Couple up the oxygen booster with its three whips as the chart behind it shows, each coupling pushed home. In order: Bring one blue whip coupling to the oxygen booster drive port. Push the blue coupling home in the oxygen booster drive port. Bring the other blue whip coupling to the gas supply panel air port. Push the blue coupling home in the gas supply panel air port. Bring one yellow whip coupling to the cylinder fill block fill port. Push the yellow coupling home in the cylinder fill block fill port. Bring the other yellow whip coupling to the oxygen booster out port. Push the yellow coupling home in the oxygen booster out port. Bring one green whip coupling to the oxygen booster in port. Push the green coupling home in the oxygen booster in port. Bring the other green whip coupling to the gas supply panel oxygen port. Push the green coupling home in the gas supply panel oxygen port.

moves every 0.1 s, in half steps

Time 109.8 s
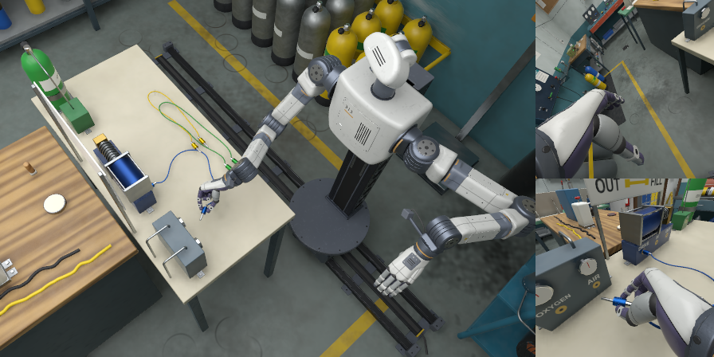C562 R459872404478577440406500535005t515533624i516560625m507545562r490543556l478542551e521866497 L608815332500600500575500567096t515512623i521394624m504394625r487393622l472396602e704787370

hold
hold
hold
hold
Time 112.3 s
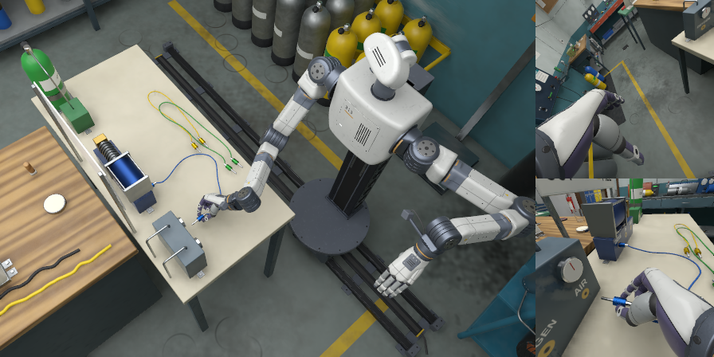C562 R456880399452576458434500575004t516533624i516561625m507545562r490543556l478542551e523861478 L609815332500600500575500567096t515512623i521394624m504394625r487393622l472396602e704787370

hold
hold
R487500488
R475500478
R474500476
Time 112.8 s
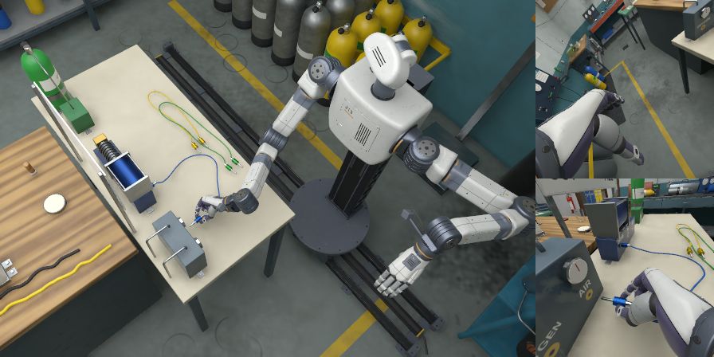C562 R454880397452576457434500575004t516533624i516561625m507545562r490543556l478542551e522859475 L609815332500600500575500567096t515512623i521394624m504394625r487393622l472396602e704787370

R478500481
R488498490
R497498497
hold
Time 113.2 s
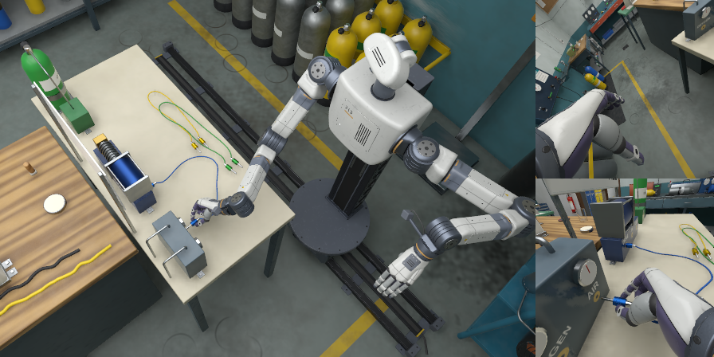C562 R451880394452577458434500575004t516533624i516561625m507545562r490543556l478542551e521857472 L608815332500600500575500567096t515512623i521394624m504394625r487393622l472396602e704787370

hold
hold
R494500498
R490500497
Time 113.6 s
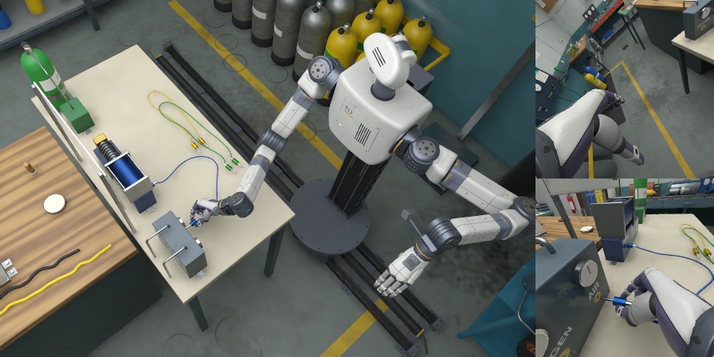C562 R450880394452577458434500575004t516533624i516561625m507545562r490543556l478542551e521857472 L608815332500600500575500567096t515512623i521394624m504394625r487393622l472396602e704787370

R489500495
R490500491
R491500489
R493500490
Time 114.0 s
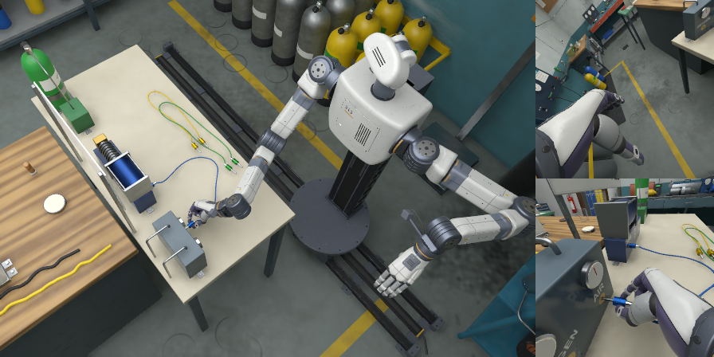C562 R448880392452577458434500575004t515533624i516561625m507545562r490543556l478542551e520855470 L608815332500600500575500567096t515512623i521394624m504394625r487393622l472396602e704787370

R494500492
R498500493
hold
hold
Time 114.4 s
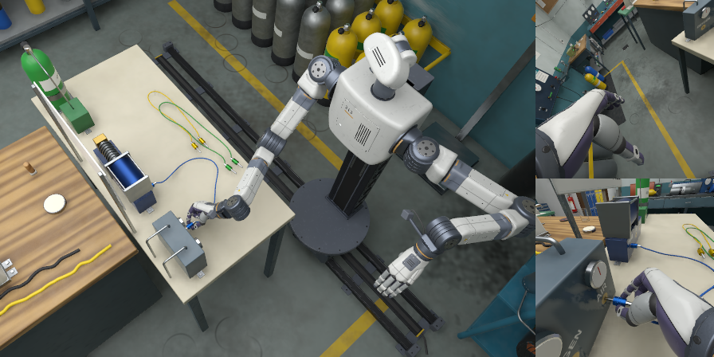C562 R447880391452576458434500575004t516533624i516561625m507545562r490543556l478542551e520854468 L608815332500600500575500567096t515512623i521394624m504394625r487393622l472396602e704787370

hold
Rt502518494i503482494
R501500498t502519494i503481493
R497500495
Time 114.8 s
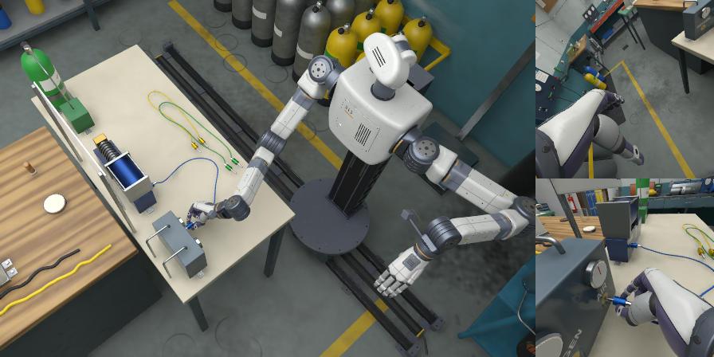C562 R447880391452577458434500575004t516534624i515561626m507545562r490543556l478542551e520854468 L608815332500600500575500567096t515512623i521394624m504394625r487393622l472396602e704787370

R494500492
R491500489t502521492i504478491
R488500484t503525490i505474489
R486500484t504528487i506470486
